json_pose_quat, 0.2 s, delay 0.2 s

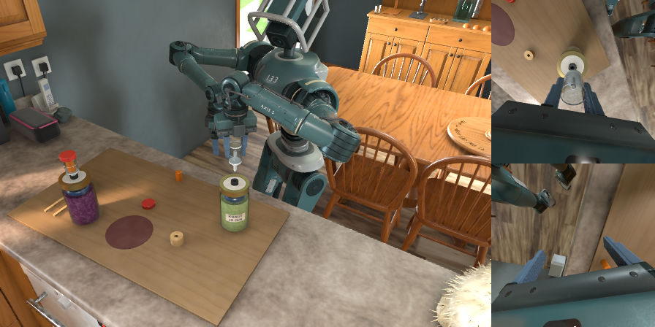R 301 -1 135, 0 1 -100, 48 88 1, 110. L 352 301 297, 0 0 -100, -99 13 0, 36. Base. Camera 685 1143 901, -33 -75 -58, -92 39 2
{"right": {"position": [0.301, -0.001, 0.135], "rotation": [0.004, -0.246, -0.969, -0.005], "gripper": 0.110}, "left": {"position": [0.352, 0.301, 0.297], "rotation": [0.002, -0.660, 0.751, 0.000], "gripper": 0.036}, "base": [0.000, 0.000, 0.000]}

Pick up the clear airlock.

{"left": {"position": [0.354, 0.302, 0.285], "rotation": [0.000, -0.660, 0.751, 0.001], "gripper": 0.028}}
